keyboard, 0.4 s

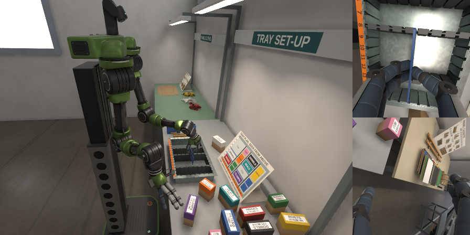R -8 656 484, 49 63 -60, 40 -77 -49, 126, tips 0 -75 146, 12 74 147, -12 74 147. L 132 796 1020, -11 99 8, 99 10 12, 0, tips 0 7 144, 12 -7 146, -12 -7 146. Base. Camera 1791, 1 45 89, 100 -2 0

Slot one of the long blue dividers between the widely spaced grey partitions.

L> a1 f15 w2 k4 l1
